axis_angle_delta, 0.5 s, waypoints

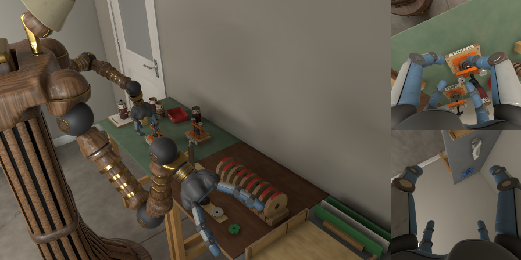R 369 -834 430, 37 -73 -57, 39 -44 81, 195, tips 0 -110 179, 109 0 179, 0 109 179, -109 0 179. L 487 279 153, 18 11 -98, -53 85 0, 80, tips 0 50 179, 50 0 179, 0 -50 179, -55 -3 180. Base. Camera 14 -1404 1131, 36 78 -51, 89 -46 -7

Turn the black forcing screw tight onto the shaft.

right position: 0.0 0.1 0.1; rotation: -0.95 -0.32 0.05 0.1; index: 0.0 0.0 0.0; middle: 0.0 0.0 0.0; ring: 0.0 0.0 0.0
left position: 3.1 4.1 -0.2; rotation: 0.01 0.02 1.00 16.9; gripper: 8.0; thumb: 0.0 0.0 0.0; index: 0.1 0.0 0.1; middle: 0.0 -0.1 0.0; ring: 0.6 0.4 -0.1
base: 0.0 0.0 0.0
